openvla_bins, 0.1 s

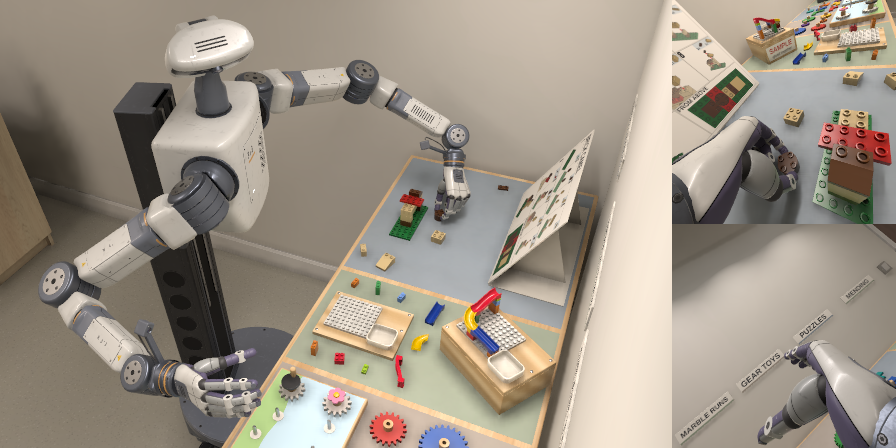R -145 247 1078, 97 -23 8, 15 28 -95, 96, tips 15 -12 123, 21 106 124, 4 106 125, -13 107 122, -28 104 102. L 306 -33 1859, -28 79 54, -29 -61 74, 14, tips 15 -26 124, 15 -67 125, 6 -44 72, -10 -40 64, -21 -39 58. Base. Camera 1206, -4 -76 -64

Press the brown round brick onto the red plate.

128 128 128 128 128 128 255 128 128 128 128 128 128 128 128 128 128 128 128 128 128 128 128 120 122 128 129 129 0 128 128 128 128 129 127 128 128 127 128 128 127 128 128 128 128 128 128
